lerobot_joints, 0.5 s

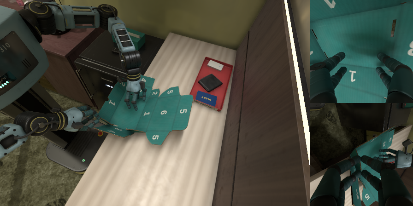R joints 108 42 -120 131 65 -30 22, 391 11 959, 25 62 -75, 8 75 65, 0, tips 18 -8 130, 19 7 130, -19 7 130, -19 -7 130. L joints 66 58 -76 105 -100 67 134, 500 187 894, 19 -30 -93, 6 95 -29, 66, tips 18 41 131, 19 -42 131, -19 -42 131, -19 41 131. Torso joints 695. Base. Camera 711 -171 1534, -17 51 -84, 93 37 4
{"right_j1.pos": 107.7, "right_j2.pos": 42.5, "right_j3.pos": -119.8, "right_j4.pos": 130.7, "right_j5.pos": 65.2, "right_j6.pos": -30.0, "right_j7.pos": 21.6, "right_grip.pos": 0, "right_thumb_x.pos": 18.5, "right_thumb_y.pos": -8.2, "right_thumb_z.pos": 130.1, "right_index_x.pos": 18.6, "right_index_y.pos": 6.6, "right_index_z.pos": 130.1, "right_middle_x.pos": -18.6, "right_middle_y.pos": 7.1, "right_middle_z.pos": 130.1, "right_ring_x.pos": -18.6, "right_ring_y.pos": -7.2, "right_ring_z.pos": 130.1, "left_j1.pos": 66.1, "left_j2.pos": 57.8, "left_j3.pos": -75.8, "left_j4.pos": 105.3, "left_j5.pos": -99.5, "left_j6.pos": 66.8, "left_j7.pos": 133.7, "left_grip.pos": 59, "left_thumb_x.pos": 18.4, "left_thumb_y.pos": 40.8, "left_thumb_z.pos": 131.2, "left_index_x.pos": 18.6, "left_index_y.pos": -41.8, "left_index_z.pos": 131.2, "left_middle_x.pos": -18.6, "left_middle_y.pos": -41.8, "left_middle_z.pos": 131.2, "left_ring_x.pos": -18.6, "left_ring_y.pos": 41.3, "left_ring_z.pos": 130.7, "t1.pos": 695.3, "forward.pos": 0.0, "left.pos": 0.0, "turn_left.pos": 0.0}

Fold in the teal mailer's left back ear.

{"right_j1.pos": 109.1, "right_j2.pos": 7.9, "right_j3.pos": -112.7, "right_j4.pos": 94.4, "right_j5.pos": 97.9, "right_j6.pos": -52.4, "right_j7.pos": -6.7, "right_grip.pos": 0, "right_thumb_x.pos": 18.5, "right_thumb_y.pos": -3.2, "right_thumb_z.pos": 126.5, "right_index_x.pos": 18.6, "right_index_y.pos": -2.9, "right_index_z.pos": 123.8, "right_middle_x.pos": -18.6, "right_middle_y.pos": -2.2, "right_middle_z.pos": 123.9, "right_ring_x.pos": -18.6, "right_ring_y.pos": 2.1, "right_ring_z.pos": 123.9, "left_j1.pos": 60.2, "left_j2.pos": 63.1, "left_j3.pos": -71.5, "left_j4.pos": 102.9, "left_j5.pos": -84.8, "left_j6.pos": 57.4, "left_j7.pos": 118.9, "left_grip.pos": 59, "left_thumb_x.pos": 19.4, "left_thumb_y.pos": 40.5, "left_thumb_z.pos": 131.5, "left_index_x.pos": 18.6, "left_index_y.pos": -41.6, "left_index_z.pos": 131.1, "left_middle_x.pos": -18.6, "left_middle_y.pos": -41.7, "left_middle_z.pos": 131.3, "left_ring_x.pos": -18.6, "left_ring_y.pos": 41.4, "left_ring_z.pos": 130.7, "t1.pos": 694.9, "forward.pos": -0.1, "left.pos": -0.1, "turn_left.pos": 0.0}
